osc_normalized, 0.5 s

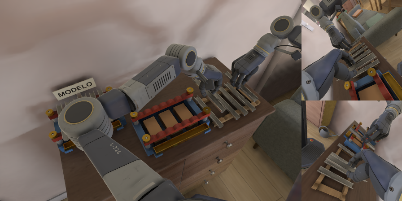R 391 -331 1013, 0 4 -100, 10 99 4, 15, tips 15 29 124, 24 60 125, 6 60 125, -10 41 58, -21 41 53. L 409 -166 1057, 0 -4 -100, 11 99 -4, 16, tips 15 -32 124, 23 -63 125, 6 -63 125, -10 -42 56, -22 -41 52. Base. Camera 115 224 1588, 56 -28 -78, -53 -85 -7

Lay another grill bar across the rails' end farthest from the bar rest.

[0.093, 0.689, 0.170, 0.000, 0.000, 0.000, 0.98, 0.000, 0.000, 0.000, 0.000, 0.000, 0.000, 0.003, 0.006, 0.002, -0.003, 0.004, -0.006, 0.000, 0.000, 0.000, 0.101, 0.698, -0.017, 0.000, 0.000, 0.000, 0.98, 0.000, 0.000, 0.000, 0.000, 0.000, 0.000, 0.000, 0.000, 0.000, -0.006, -0.006, -0.006, -0.002, -0.005, -0.006, 0.000, 0.000, 0.000]
